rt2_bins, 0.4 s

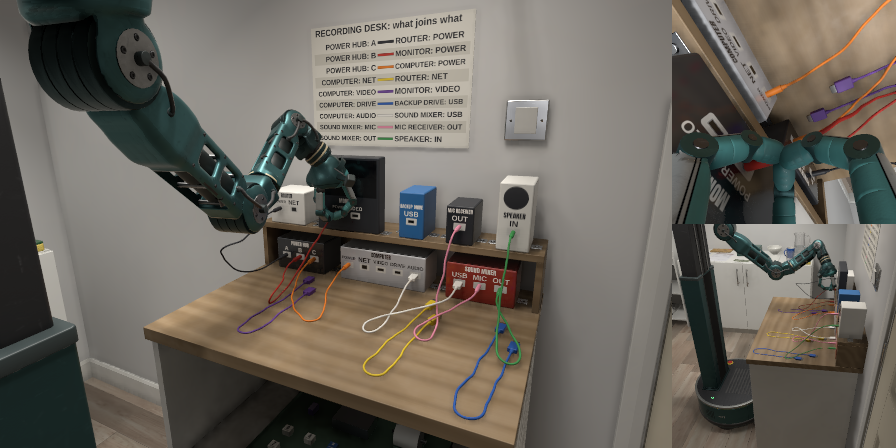R 635 19 166, 16 0 -99, -54 84 -9, 0, tips 0 -9 136, 4 2 132, -8 5 136. Base. Camera -258 -480 430, 85 46 -26, 47 -88 -2

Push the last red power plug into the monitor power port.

0 129 128 127 128 128 128 224 128 128 129 128 128 128 128 128 128 128 128 128
